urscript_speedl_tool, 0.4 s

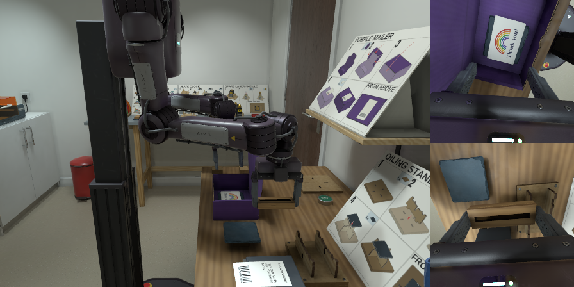R 162 374 710, 0 100 0, 100 0 2, 100. L 52 391 1038, 8 99 -9, -98 6 -18, 83. Base. Camera 524, 0 28 96, 100 0 0

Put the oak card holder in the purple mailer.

speedl(in_tool([0.004, -0.001, -0.001, 0.00, 0.00, 0.00]), a=5) # right
rq_move(47) # right
speedl(in_tool([-0.221, -0.123, -0.066, 0.21, 0.44, -0.69]), a=5) # left
rq_move(72) # left
set_base([0.000, 0.000, 0.000])
